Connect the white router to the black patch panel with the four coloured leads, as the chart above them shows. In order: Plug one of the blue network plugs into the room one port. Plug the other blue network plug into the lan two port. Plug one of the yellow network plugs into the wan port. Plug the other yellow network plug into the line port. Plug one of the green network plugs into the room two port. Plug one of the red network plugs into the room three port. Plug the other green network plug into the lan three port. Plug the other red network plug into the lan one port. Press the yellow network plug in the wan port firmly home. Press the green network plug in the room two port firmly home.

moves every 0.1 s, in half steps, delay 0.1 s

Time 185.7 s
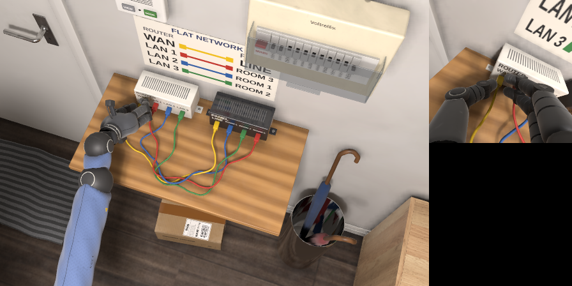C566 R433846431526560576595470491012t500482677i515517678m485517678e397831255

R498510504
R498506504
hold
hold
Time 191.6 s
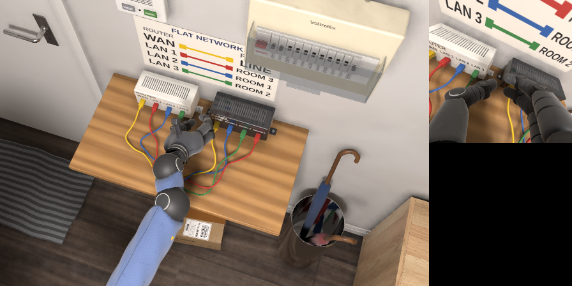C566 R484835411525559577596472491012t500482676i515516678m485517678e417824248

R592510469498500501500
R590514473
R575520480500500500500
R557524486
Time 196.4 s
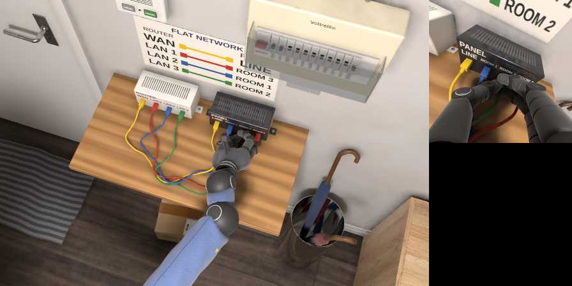C566 R513849405523559577596473491000t500492676i515503676m485512679e429818249

Rt500505497i500500499m500493497
Rt500497499i500507501m500499498
Rt500492501i500512502m500503499
R498496497t500491501i500511502
Rm500504500
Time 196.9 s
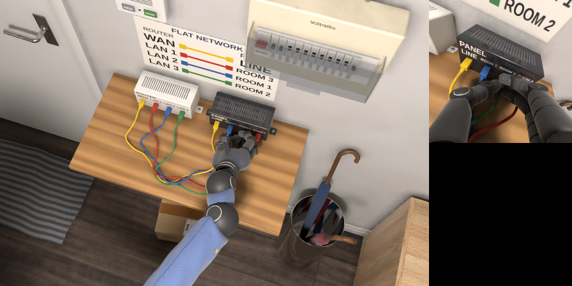C566 R513849405523559577596473491000t500489675i515508677m485512678e429818249

Rt500497501m500502501
hold
Rt500501500
Rt500501500
R499492498t500499500i500502500m500501500
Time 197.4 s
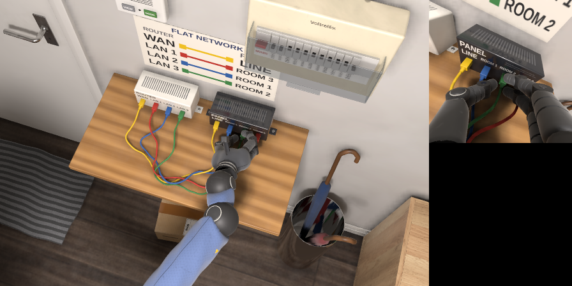C566 R513849405523559577596473491010t500483677i515515678m485516678e429818249

R502480496t500499500
R503466490t500496500i500504500m500504500
R498458484
R493452478t500497500i500503500m500503500
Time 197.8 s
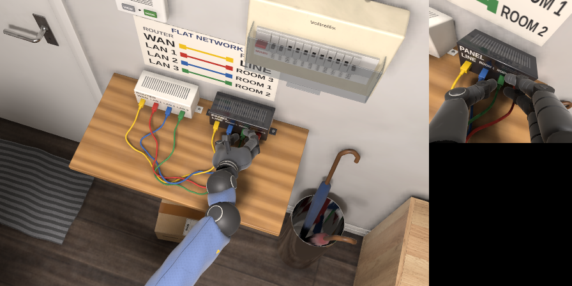C566 R514843403524559577596473491016t500480677i515518678m485519678e430817248

R486440465502500499500t500490500i500511500m500510500e509492473
R482432453t500482500i500518500m500518500e507492459
R479432443502500499500t500476500i500524500m500524500e503492455
R477436437503500498500t500474500i500527500m500527500
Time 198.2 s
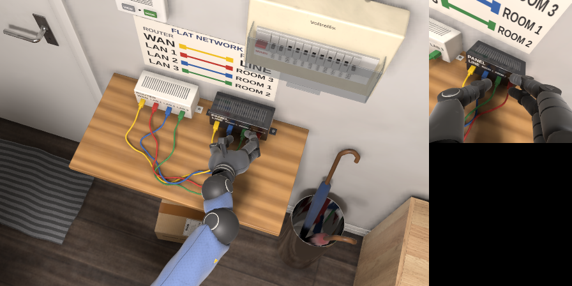C566 R511831395525558577596472491042t500467677i515531678m485531679e431816242

R475442431t500473500i500528500m500528500
R473446430500498497500t500473500i500528500m500528500
R472450425500498497500t500472499i500526499m500527499
R472456425t500473499i500522500m500524499
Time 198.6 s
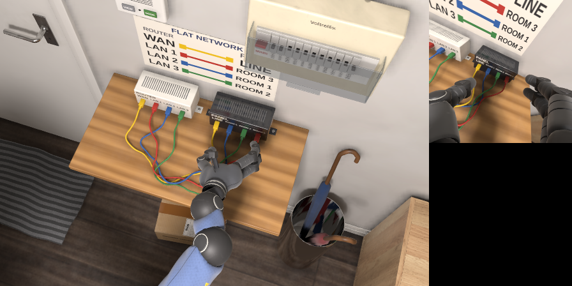C566 R506819380526557578595470490109t500433677i515565679m485565679e429815230

R476464433502500499500t500480500i500517501m500517500
R480472445t500490500i500510501m500511500
R484482459502498499500t500496500i500508500m500507500
R489488476i500505499
